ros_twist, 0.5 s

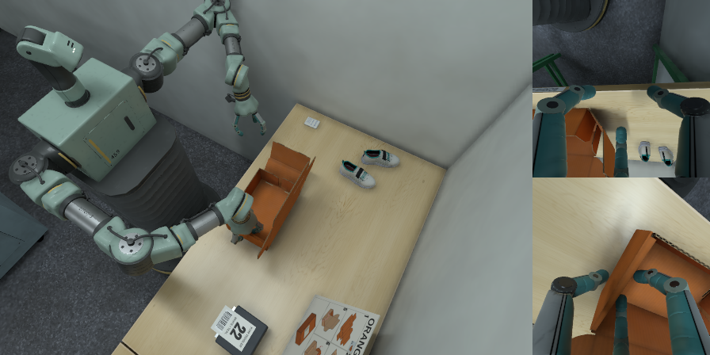R 526 17 76, 0 1 -100, 0 100 1, 41, tips 0 -29 147, 24 15 146, -24 14 146. L 321 378 98, 26 -11 -96, -39 90 -21, 82, tips 0 49 146, 43 -24 147, -43 -25 147. Base. Camera 803 -212 1111, -28 38 -88, 85 53 -4

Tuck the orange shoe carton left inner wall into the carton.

right_twist: {linear: {x: 0.001, y: 0.000, z: 0.095}, angular: {x: 0.00, y: 0.00, z: 0.00}}
right_gripper: {position: 0.041}
right_thumb: {thumb_x: 0.000, thumb_y: 0.000, thumb_z: 0.000}
right_index: {index_x: 0.000, index_y: 0.000, index_z: 0.000}
right_middle: {middle_x: 0.000, middle_y: 0.000, middle_z: 0.000}
left_twist: {linear: {x: 0.000, y: 0.000, z: 0.000}, angular: {x: 0.00, y: 0.00, z: 0.00}}
left_gripper: {position: 0.083}
left_thumb: {thumb_x: 0.000, thumb_y: 0.000, thumb_z: 0.000}
left_index: {index_x: 0.000, index_y: 0.000, index_z: 0.000}
left_middle: {middle_x: 0.000, middle_y: 0.000, middle_z: 0.000}
cmd_vel: {linear: {x: 0.000, y: 0.000}, angular: {z: 0.000}}
